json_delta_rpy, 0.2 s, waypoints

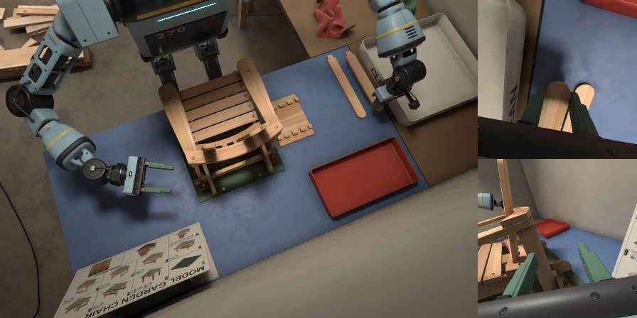R 518 -218 176, 44 89 -8, 89 -45 -3, 60. L 502 588 57, 2 1 -100, 0 -100 -1, 35. Base. Camera 782 -126 1112, -25 13 -96, 38 93 3

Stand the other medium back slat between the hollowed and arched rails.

{"right": {"position": {"x": 0.0, "y": -0.3, "z": 0.1}}, "left": {"position": {"x": -5.8, "y": -7.1, "z": 48.6}, "rotation": {"roll": 0.1, "pitch": 0.5, "yaw": 0.0}, "grip": 0.23}, "base": {"forward": 0.0, "left": -0.1, "turn_left": 0.0}}
